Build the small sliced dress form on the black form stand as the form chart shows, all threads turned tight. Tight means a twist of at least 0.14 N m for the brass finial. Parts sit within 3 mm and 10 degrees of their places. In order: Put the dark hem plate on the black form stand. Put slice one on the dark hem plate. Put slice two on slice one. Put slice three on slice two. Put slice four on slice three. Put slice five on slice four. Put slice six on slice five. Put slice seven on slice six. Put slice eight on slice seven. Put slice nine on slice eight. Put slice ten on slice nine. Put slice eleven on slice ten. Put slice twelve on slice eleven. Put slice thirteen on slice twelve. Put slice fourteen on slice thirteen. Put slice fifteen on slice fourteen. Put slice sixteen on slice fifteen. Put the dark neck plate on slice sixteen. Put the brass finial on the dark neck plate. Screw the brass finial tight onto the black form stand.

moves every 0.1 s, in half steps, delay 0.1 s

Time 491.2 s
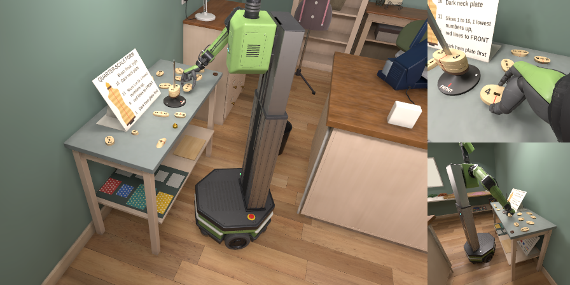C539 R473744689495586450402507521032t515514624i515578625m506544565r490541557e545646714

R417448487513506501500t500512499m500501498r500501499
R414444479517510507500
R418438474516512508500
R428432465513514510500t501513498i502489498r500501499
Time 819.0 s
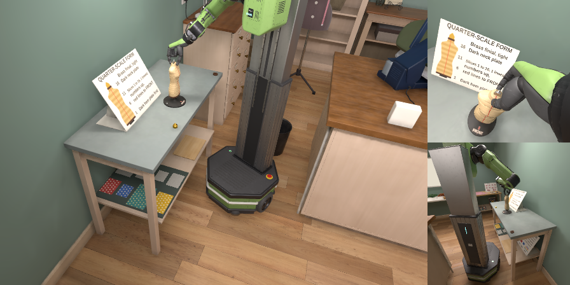C539 R458693655490597476406498534013t515526624i515564625m507544566r490542559e505649731

R500500500t500498500i500502500m500500501r500500501
R500498500t500497500i499503500
R501488503502500501500t500497500i499504500
R503470508505502504500t500493500i500510500m500500502r500499501
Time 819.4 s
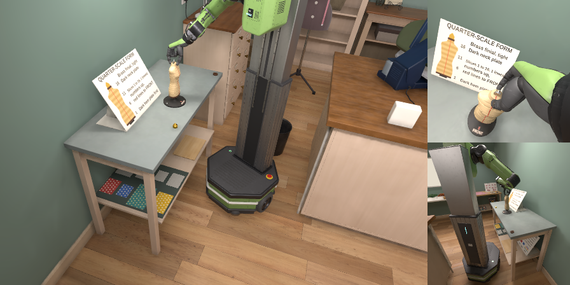C539 R458692655490597476406498534017t515523624i515567625m507544567r490542560e504648731

R503462508509506504500t500489500i500514500r500499504
R501466503516512498500t500492500i500511500m500500505r500499505
R496470494520512493500i500505500m499500505
R489466485516508493500m499500504r500499502
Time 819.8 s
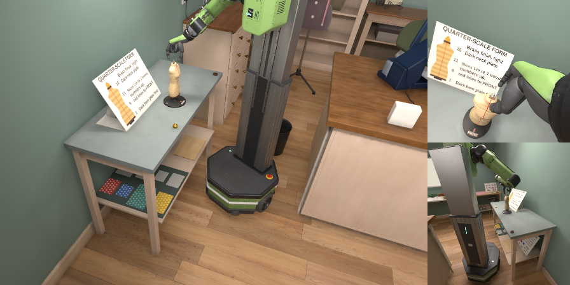C539 R458686657488598485408495539034t515514624i515581625m507544571r490541564e503655724

R467458479510500502500m500500503r500500501
R437452475505492515500r500500501
R415458482503482525500m500500501
R406476493507474526500
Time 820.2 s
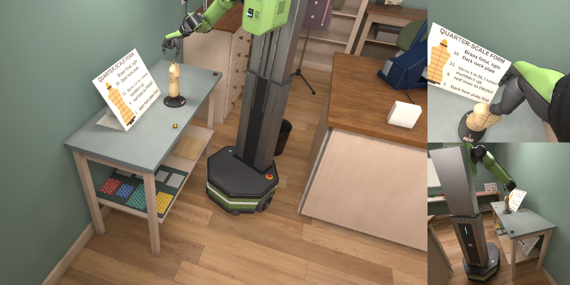C539 R449677652484598491408488537034t515513624i515581625m506544574r490540566e495655717

R412500505513470522500
R425520512515468517500
R440538517515466510500
R451552522515462506500
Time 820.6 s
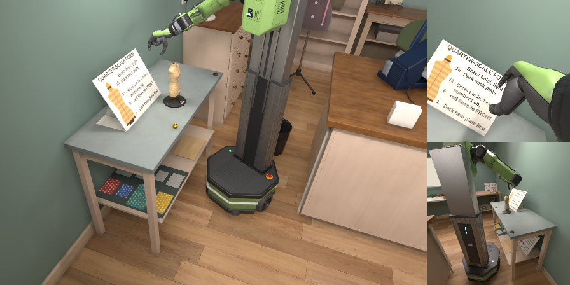C539 R432678653471596495405472515034t515513624i515581625m506544574r490540566e488642725

R462562526514462501500
R473568530517462496500
R486574537516464493500
R496578543514464491500
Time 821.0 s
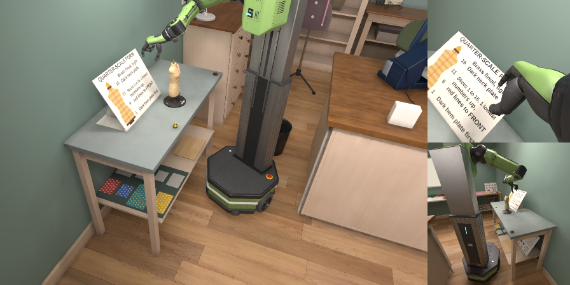C539 R424691659472596499405473486034t515513624i515581625m506544574r490540566e486631732

R505580549513464488500
R515582555512464485500
R525580561510466485500
R533578569508466484500
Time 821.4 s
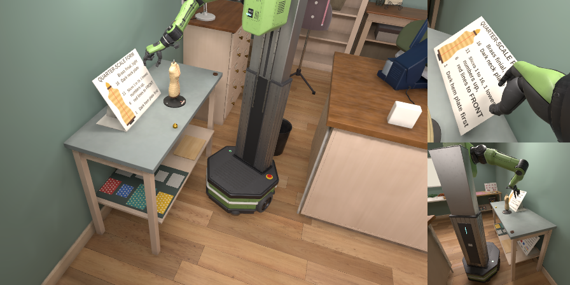C539 R426708670481598502410483460034t515513624i515581625m506544574r490540566e487625735

R540574574507468483500
R549568577505470482500
R556562577504472484500
R561556580501474486500
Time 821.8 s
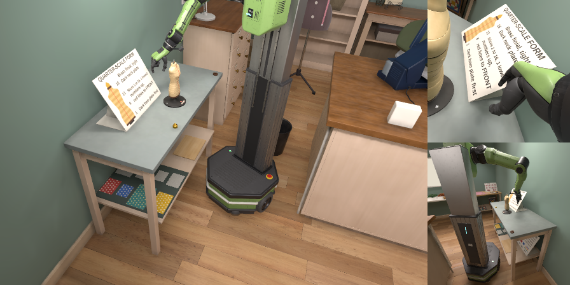C539 R435723686492600504420496440034t515513624i515581625m506544574r490540566e491623739

R565550581499476485500
R569542581499478487500
R572536580498480489500
R577530577495482490500
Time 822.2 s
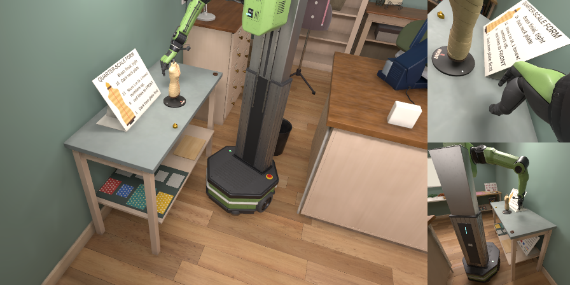C539 R449733702501600503431503427034t515513624i515581625m506544574r490540566e498624742

R582526577495484492500
R587522575495484492500
R590516572492486493500
R591512570491488495500
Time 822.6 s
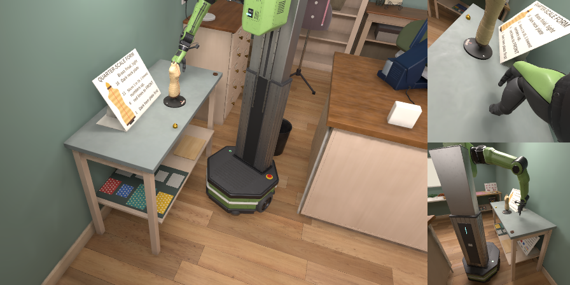C539 R466738718507600500441504420034t515513624i515581625m506544574r490540566e507625746

R595508565490490498500
R599506560490490498500
R603502555489492500500
R605498549489494502500
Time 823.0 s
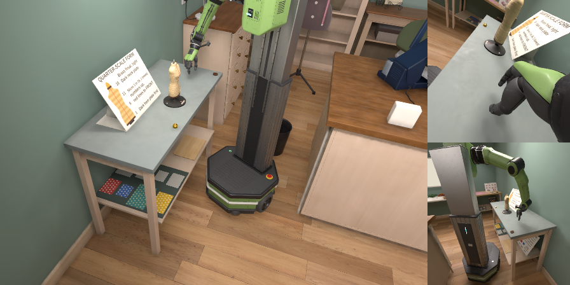C539 R486740731508599493447498415034t515513624i515581625m506544574r490540566e520627749

R595498541490496503500
R576496530492498503500
R547496516495498502500
R521498506
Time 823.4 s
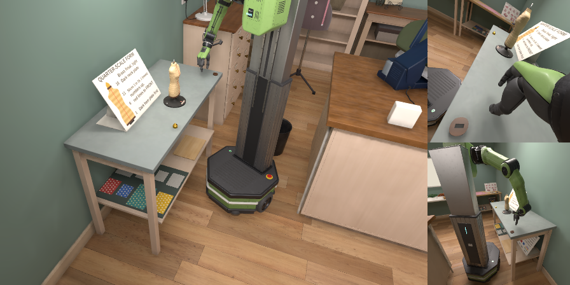C539 R504740739506599486449491414034t515513624i515581625m506544574r490540566e530629749

hold
hold
hold
hold
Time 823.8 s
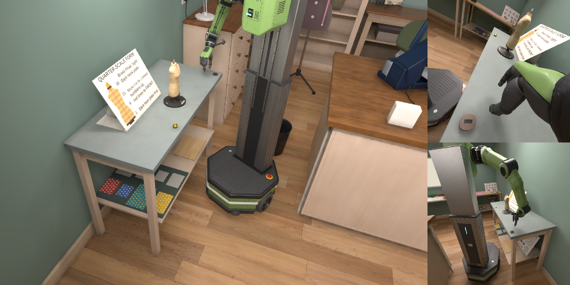C539 R505740739506599486449491414034t515513624i515581625m506544574r490540566e530629749

hold
R501504498
R501508498
hold
hold
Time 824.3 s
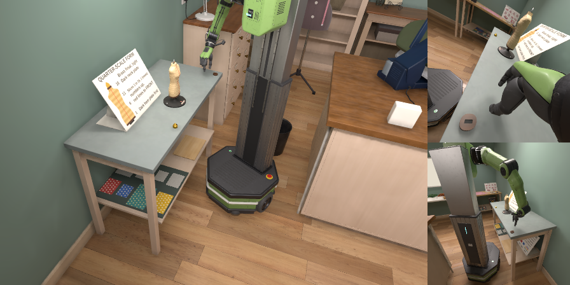C539 R505741739506599486449491414034t515513624i515581625m506544574r490540566e530630749

R500500500
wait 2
B500500497
B500500486
B500500468
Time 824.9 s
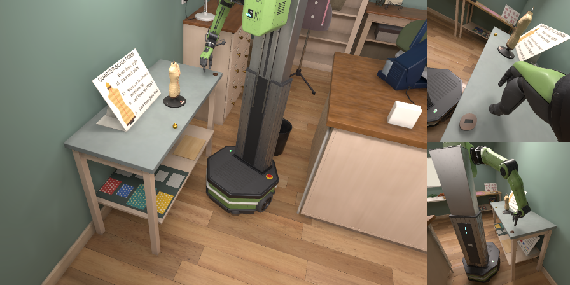C539 R506741740506599486448491415034t515513624i515581625m506544574r490540566e532630750

R501500503 B500500452
B500500448
B500500457
B500500477
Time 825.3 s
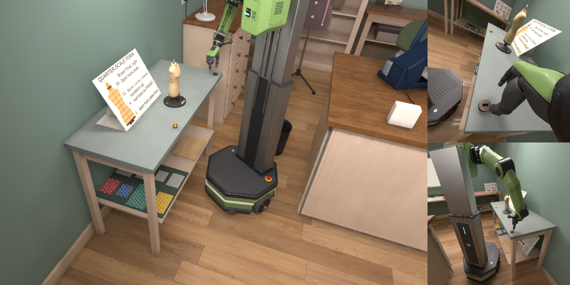C539 R519741749504599485437491423034t515513624i515581625m506544574r490540566e545630755

hold
R497500497
hold
R500500500
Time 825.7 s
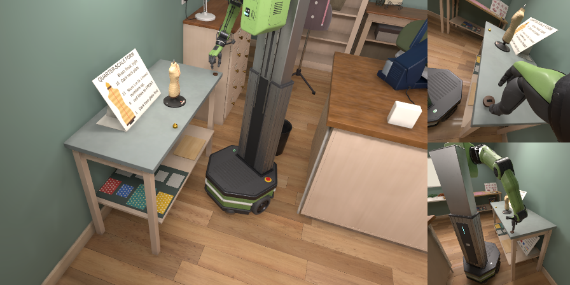C539 R519741749504599485436491423034t515513624i515581625m506544574r490540566e546630755

hold
hold
R501506498504500500500
R501512496508500501500
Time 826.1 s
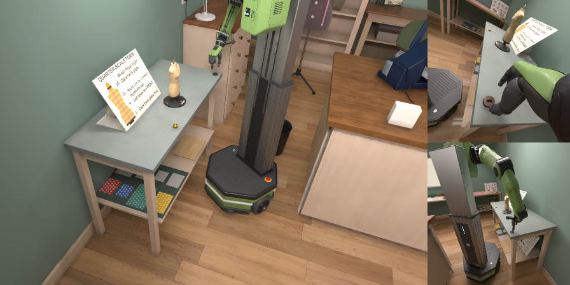C539 R519741749504599486436492423034t515513624i515581625m506544574r490540566e546630755

R501520496511502500500
R501528496513504501500
R503534497514506503500
R503538497513506505500
